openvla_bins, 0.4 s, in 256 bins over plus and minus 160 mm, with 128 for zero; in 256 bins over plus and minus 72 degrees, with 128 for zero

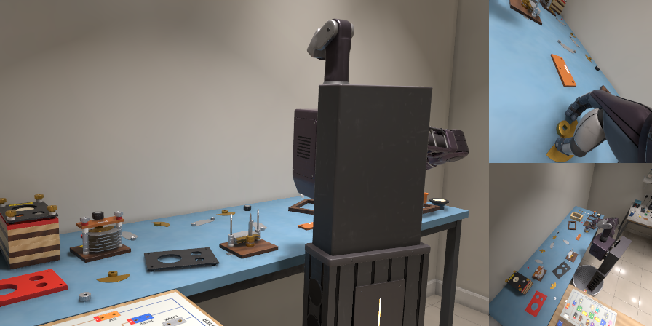R 413 205 1617, -1 99 15, -95 -6 29, 37, tips 13 14 104, 19 64 105, 5 64 105, -8 34 55, -18 33 50. Base. Camera 455, 1 -99 -15

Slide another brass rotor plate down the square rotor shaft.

128 131 129 128 128 128 99 128 132 128 128 124 128 128 124 128 128 128 128 128 128 128 128 128 128
